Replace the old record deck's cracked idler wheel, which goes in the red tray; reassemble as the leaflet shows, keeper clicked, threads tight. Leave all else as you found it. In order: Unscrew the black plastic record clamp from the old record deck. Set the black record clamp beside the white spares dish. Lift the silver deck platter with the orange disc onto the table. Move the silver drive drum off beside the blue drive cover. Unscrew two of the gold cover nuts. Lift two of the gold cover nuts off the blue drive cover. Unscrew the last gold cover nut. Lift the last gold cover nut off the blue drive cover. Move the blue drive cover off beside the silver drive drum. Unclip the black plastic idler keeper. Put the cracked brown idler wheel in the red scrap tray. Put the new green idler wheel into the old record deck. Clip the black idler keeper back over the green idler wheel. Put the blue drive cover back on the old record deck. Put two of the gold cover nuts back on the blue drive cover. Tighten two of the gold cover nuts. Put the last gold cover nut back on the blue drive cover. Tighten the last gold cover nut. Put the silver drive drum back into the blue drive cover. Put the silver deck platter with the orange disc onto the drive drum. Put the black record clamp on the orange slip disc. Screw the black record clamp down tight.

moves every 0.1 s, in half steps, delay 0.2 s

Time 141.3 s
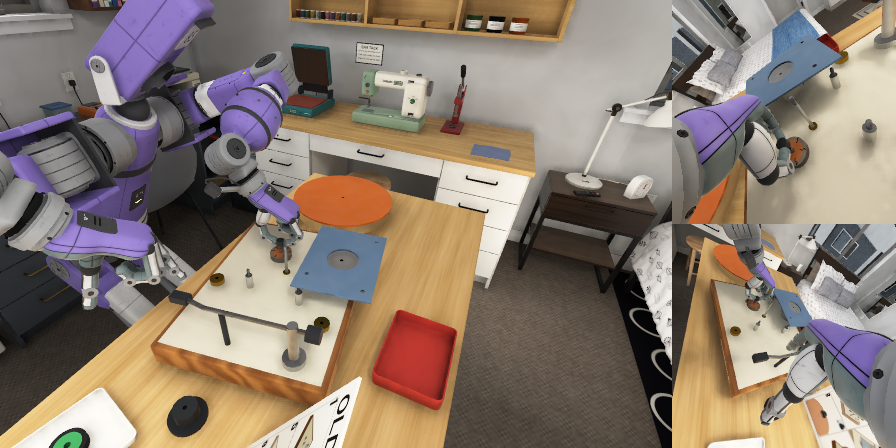C535 R436590336500600500586500551070t515488623i515602625m506544574r490540566e352576324 L476619401500600500401500517005t517468607i518441608m506455563r490458556e466548476

hold
hold
hold
R516504526t500505501i500494500 L500482500
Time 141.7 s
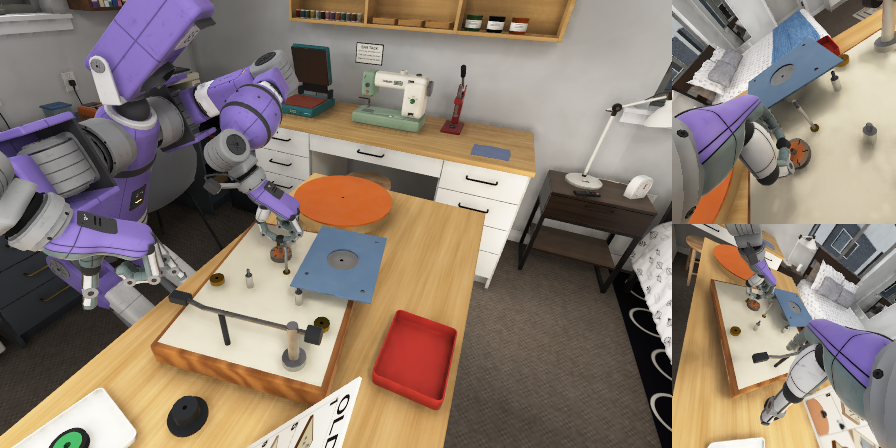C535 R436590336500600500586500551070t515488623i515602625m506544574r490540566e352576324 L476618401500600500401500517005t517468607i518441608m506455563r490458556e466548476

R534510555t500510501i500489500 L500462500
R548514578t500512501i500488500 L502442505500502500500
R557516590t500513500i500495500 L503432510500506500500
R559516595t500507500i500498500 L506430522500512500500e500484543
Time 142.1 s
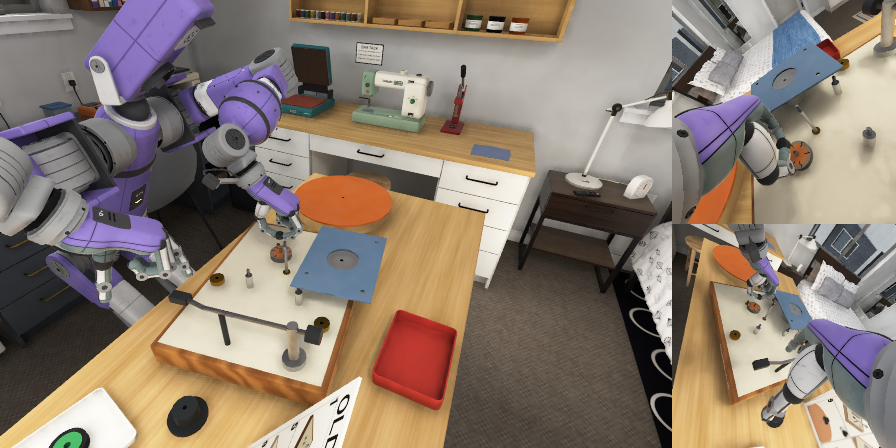C535 R441591344499600500586500551058t515496624i515593625m506544574r490540566e357574323 L476612401500600500401500517005t517468607i518441608m506455563r490458556e465545478

R559516595t500514501i501482500m500500499r500500499e567480495 L509436536500518500500e506494561
R561518596t500502500i500497500m500499500r499500500e575474500 L513448553500524500500
R559516595t500513499i500488499m500499499r500500499 L518462563500530500500
R559516595t500497499i499507500m500500501r500500501 L519478570500536500500
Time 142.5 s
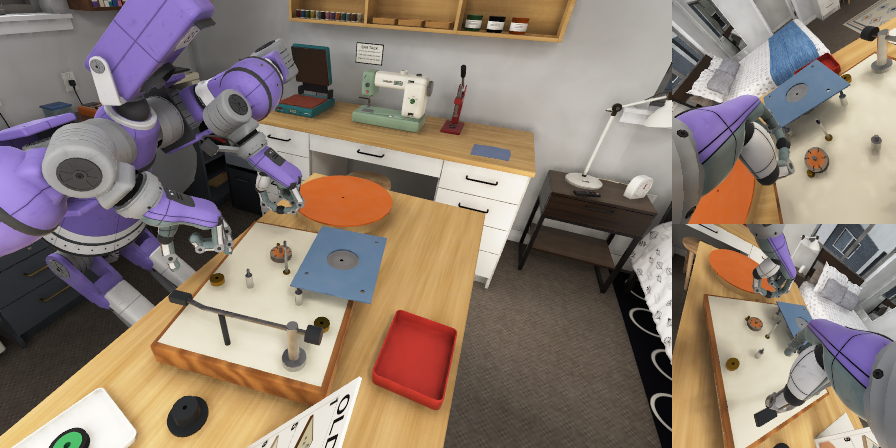C535 R453595364499600500586501551038t515509625i516581626m506544574r490540566e372570322 L478598406500600500404500527005t517468607i518441608m506455563r490458556e465542491

R559518595i500505500 L519490575500538500500
R558520590 L521498577500538500500
R554524584i500502500e588482529 L521500575500536500500e484530599
R546540573499502497500 L520500573502536501500
